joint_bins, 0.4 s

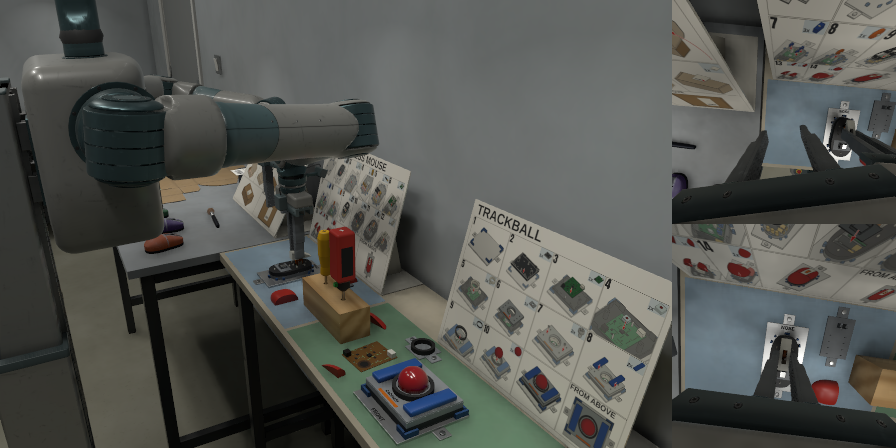R joints 84 -14 -110 79 87 -71 95, 487 215 60, 0 0 -100, 1 -100 0, 18. L joints 73 66 -84 118 -101 85 65, 503 380 133, 0 0 -100, 23 -97 0, 59. Torso joints 773. Base. Camera -13 -1050 656, 41 84 -36, 89 -45 -3

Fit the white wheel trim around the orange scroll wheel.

127 128 127 128 127 129 128 21 128 128 128 128 128 128 128 117 128 128 128 128
